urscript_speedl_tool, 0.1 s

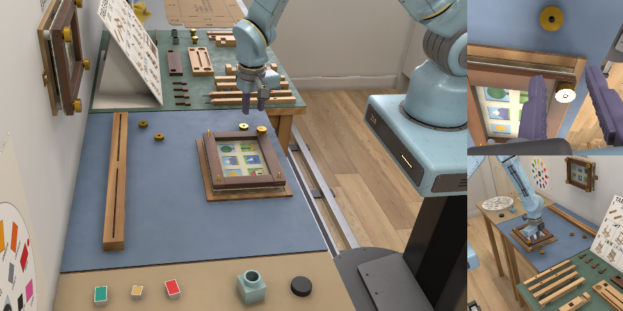R 68 557 1028, 0 100 -1, 87 1 50, 33. Base. Camera 640, 3 56 83, 100 -6 0

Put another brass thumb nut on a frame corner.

speedl(in_tool([0.083, 0.009, 0.091, -0.01, -0.03, -0.42]), a=5)
rq_move(137)
set_base([0.000, 0.000, 0.00])
